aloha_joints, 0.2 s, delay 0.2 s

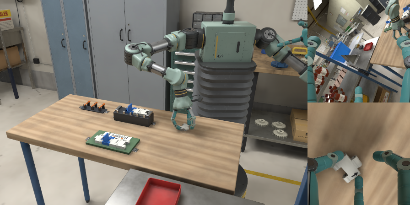R joints 80 61 -101 122 -133 70 -110, 449 -253 928, 24 19 -95, 90 -41 15, 61, tips 0 -40 146, 33 19 146, -33 19 146. L joints 37 43 26 136 -103 98 -137, 377 220 1320, 49 -86 -12, -83 -42 -37, 142, tips 0 82 147, 71 -41 147, -71 -41 147. Torso joints 443. Base. Camera 1535 -383 1571, -90 -2 -43, -2 100 -1
[0.644, 0.751, 0.451, 2.365, -1.802, 1.707, -2.397, 1.00, 0.000, 0.082, 0.147, 0.071, -0.041, 0.147, -0.071, -0.041, 0.147, 1.399, 1.068, -1.759, 2.122, -2.318, 1.230, -1.929, 0.43, 0.000, -0.040, 0.146, 0.033, 0.019, 0.146, -0.033, 0.019, 0.146, 0.443, 0.000, 0.000, 0.000]

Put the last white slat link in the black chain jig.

[0.644, 0.751, 0.450, 2.365, -1.802, 1.707, -2.397, 1.00, 0.000, 0.082, 0.147, 0.071, -0.041, 0.147, -0.071, -0.041, 0.147, 1.392, 1.066, -1.761, 2.118, -2.323, 1.223, -1.925, 0.46, 0.000, -0.040, 0.147, 0.033, 0.019, 0.147, -0.035, 0.020, 0.146, 0.443, 0.000, 0.000, 0.000]
